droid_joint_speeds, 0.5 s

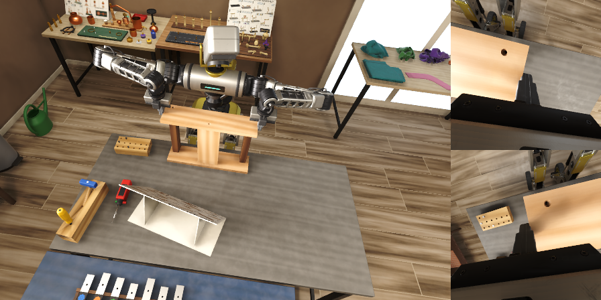R joints 136 61 -110 135 128 -96 69, 245 -216 1079, -16 -3 -99, -2 100 -3, 0. L joints 119 72 -91 136 125 -106 70, 240 251 1077, -16 0 -99, -2 100 1, 0. Torso joints 407. Base. Camera 1085 154 1921, -63 -4 -78, -15 99 8

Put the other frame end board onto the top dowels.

[0.09, 0.02, 0.10, -0.06, 0.10, -0.11, -0.01, 1.00, 0.13, -0.03, 0.06, -0.07, 0.11, -0.10, 0.01, 1.00, 0.000, 0.000, 0.000, 0.000]
